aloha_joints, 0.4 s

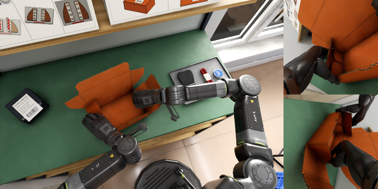R joints 91 51 -77 117 62 -52 -18, 547 -120 896, 60 -12 -79, 21 98 1, 0, tips 11 43 123, 16 54 125, 6 45 63, -10 43 56, -22 42 51. L joints 106 27 -92 120 35 -105 86, 531 96 933, 37 27 -89, -92 -5 -39, 96, tips 13 13 123, 19 -101 125, 4 -103 126, -12 -104 122, -28 -103 103. Torso joints 178. Base. Camera 308 65 1652, 29 -26 -92, -61 -79 3
[1.845, 0.477, -1.610, 2.094, 0.615, -1.837, 1.497, 1.00, 0.013, 0.013, 0.123, 0.019, -0.101, 0.125, 0.004, -0.103, 0.126, -0.012, -0.104, 0.122, -0.028, -0.103, 0.103, 1.585, 0.890, -1.347, 2.039, 1.086, -0.914, -0.316, 0.00, 0.011, 0.043, 0.123, 0.016, 0.054, 0.125, 0.006, 0.045, 0.063, -0.010, 0.043, 0.056, -0.022, 0.042, 0.051, 0.178, 0.000, 0.000, 0.000]

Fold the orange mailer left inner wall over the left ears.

[1.831, 0.433, -1.573, 1.997, 0.741, -1.824, 1.423, 0.85, 0.017, 0.007, 0.124, 0.022, -0.093, 0.127, 0.004, -0.103, 0.126, -0.012, -0.105, 0.122, -0.028, -0.103, 0.103, 1.570, 0.880, -1.364, 2.017, 1.091, -0.908, -0.333, 0.00, 0.019, 0.076, 0.105, 0.024, 0.021, 0.106, 0.006, 0.045, 0.063, -0.010, 0.043, 0.056, -0.022, 0.042, 0.052, 0.176, 0.000, 0.000, 0.000]
